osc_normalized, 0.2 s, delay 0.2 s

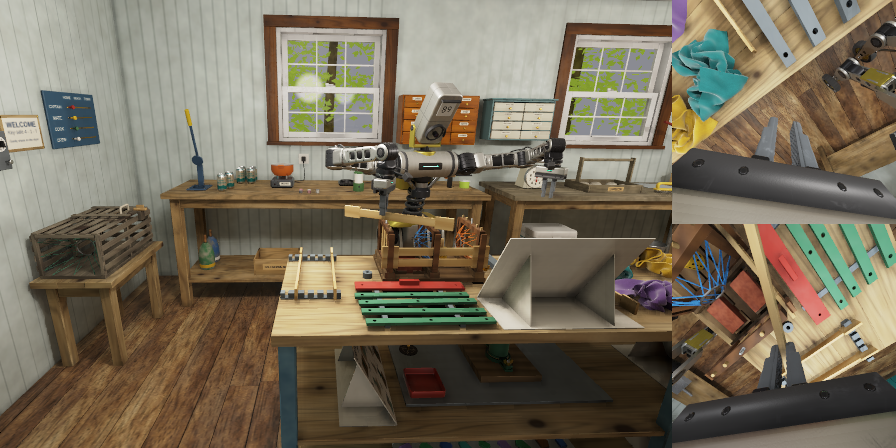R 466 -361 1082, -1 -1 -100, 78 -63 0, 8. L 360 431 1092, 0 0 -100, -87 -50 0, 19. Base. Camera 1643 -830 1403, -93 23 -28, 24 97 1

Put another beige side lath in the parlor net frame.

[0.112, 0.263, 0.002, 0.003, 0.003, 0.227, 1.00, 0.000, 0.000, 0.000, 0.000, 0.000, 0.000, 0.66, 0.000, 0.000, 0.000]
